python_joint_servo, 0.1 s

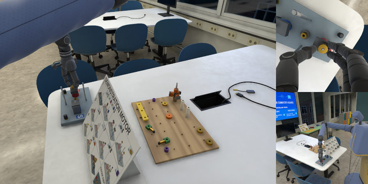R joints 104 13 -113 103 -68 9 106, 703 67 100, 0 0 -100, 30 95 0, 31, tips 0 -28 177, 15 26 178, -15 26 178. Torso joints 620. Base. Camera 123 -710 650, 71 43 -56, 51 -86 -1
arm.servo_j([1.822, 0.223, -1.964, 1.794, -1.190, 0.158, 1.856])
arm.gripper.move(0.031)
arm.move_thumb(0.000, -0.028, 0.177)
arm.move_index(0.015, 0.026, 0.178)
arm.move_middle(-0.015, 0.026, 0.178)
torso.move(0.620)
base.move(0.000, 0.000, 0.000)

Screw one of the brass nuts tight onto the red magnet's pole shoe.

arm.servo_j([1.845, 0.213, -1.996, 1.794, -1.155, 0.177, 1.457])
arm.move_thumb(0.000, -0.027, 0.177)
